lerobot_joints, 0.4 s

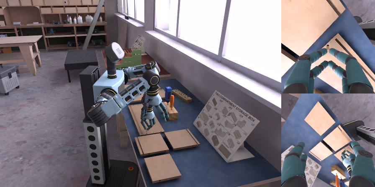R joints 151 76 -115 107 -66 112 53, 382 -363 1154, 9 6 -99, -94 35 -7, 112, tips 19 -66 131, 19 66 131, -19 66 131, -19 -66 131. L joints 112 -9 -109 94 -68 67 -108, 322 -123 910, -1 0 -100, -92 39 1, 3, tips 19 10 131, 19 -10 131, -19 -6 130, -19 6 130. Torso joints 661. Base. Camera 446 -1306 1735, -13 89 -43, 99 14 -1
{"right_j1.pos": 150.5, "right_j2.pos": 76.3, "right_j3.pos": -115.3, "right_j4.pos": 106.8, "right_j5.pos": -66.3, "right_j6.pos": 111.8, "right_j7.pos": 53.3, "right_grip.pos": 100, "right_thumb_x.pos": 18.6, "right_thumb_y.pos": -66.0, "right_thumb_z.pos": 131.1, "right_index_x.pos": 18.6, "right_index_y.pos": 65.9, "right_index_z.pos": 131.1, "right_middle_x.pos": -18.6, "right_middle_y.pos": 65.9, "right_middle_z.pos": 131.1, "right_ring_x.pos": -18.6, "right_ring_y.pos": -65.9, "right_ring_z.pos": 131.1, "left_j1.pos": 112.1, "left_j2.pos": -9.5, "left_j3.pos": -109.3, "left_j4.pos": 93.8, "left_j5.pos": -67.7, "left_j6.pos": 66.9, "left_j7.pos": -107.7, "left_grip.pos": 3, "left_thumb_x.pos": 18.6, "left_thumb_y.pos": 9.6, "left_thumb_z.pos": 131.4, "left_index_x.pos": 18.6, "left_index_y.pos": -9.6, "left_index_z.pos": 130.8, "left_middle_x.pos": -18.6, "left_middle_y.pos": -6.2, "left_middle_z.pos": 130.1, "left_ring_x.pos": -18.6, "left_ring_y.pos": 6.4, "left_ring_z.pos": 130.1, "t1.pos": 660.7, "forward.pos": 0.0, "left.pos": 0.0, "turn_left.pos": 0.0}

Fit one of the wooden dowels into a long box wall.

{"right_j1.pos": 150.5, "right_j2.pos": 76.3, "right_j3.pos": -115.3, "right_j4.pos": 106.8, "right_j5.pos": -66.3, "right_j6.pos": 111.8, "right_j7.pos": 53.3, "right_grip.pos": 100, "right_thumb_x.pos": 18.6, "right_thumb_y.pos": -65.8, "right_thumb_z.pos": 131.2, "right_index_x.pos": 18.6, "right_index_y.pos": 65.7, "right_index_z.pos": 131.2, "right_middle_x.pos": -18.6, "right_middle_y.pos": 65.7, "right_middle_z.pos": 131.2, "right_ring_x.pos": -18.6, "right_ring_y.pos": -65.7, "right_ring_z.pos": 131.2, "left_j1.pos": 111.6, "left_j2.pos": -9.5, "left_j3.pos": -110.1, "left_j4.pos": 94.2, "left_j5.pos": -68.5, "left_j6.pos": 65.8, "left_j7.pos": -106.8, "left_grip.pos": 0, "left_thumb_x.pos": 18.6, "left_thumb_y.pos": 4.9, "left_thumb_z.pos": 129.1, "left_index_x.pos": 18.6, "left_index_y.pos": -1.9, "left_index_z.pos": 127.7, "left_middle_x.pos": -18.6, "left_middle_y.pos": -1.4, "left_middle_z.pos": 128.1, "left_ring_x.pos": -18.6, "left_ring_y.pos": 1.4, "left_ring_z.pos": 128.1, "t1.pos": 660.7, "forward.pos": -0.1, "left.pos": 0.1, "turn_left.pos": 0.0}
